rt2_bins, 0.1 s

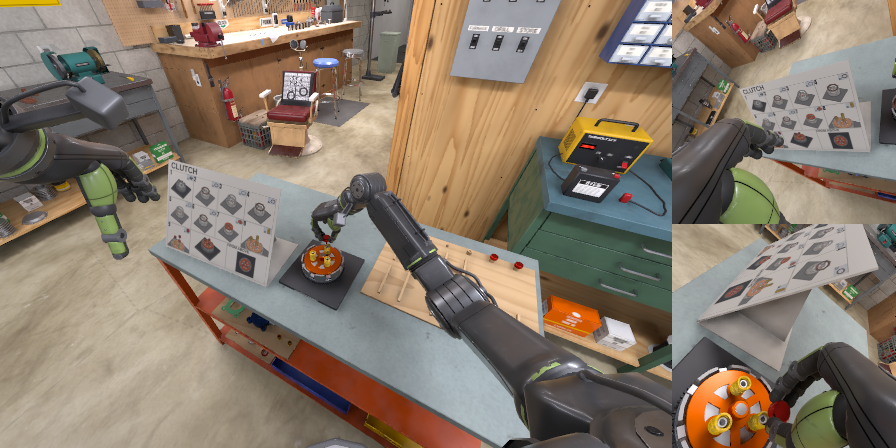R 609 -105 140, 0 0 -100, 66 75 0, 14, tips 15 32 124, 24 59 126, 6 63 125, -10 43 56, -22 42 51. L 424 194 427, 0 0 -100, -100 0 0, 96, tips 15 12 123, 21 -106 124, 4 -106 125, -13 -107 122, -28 -104 102. Base. Camera 105 -18 657, 72 -17 -67, -22 -97 0

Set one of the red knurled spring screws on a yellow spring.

0 128 127 128 128 128 128 255 128 128 128 128 128 128 128 128 128 128 128 128 128 128 128 128 128 128 128 128 128 0 128 128 128 128 128 128 128 128 128 128 128 128 128 128 128 128 128 128
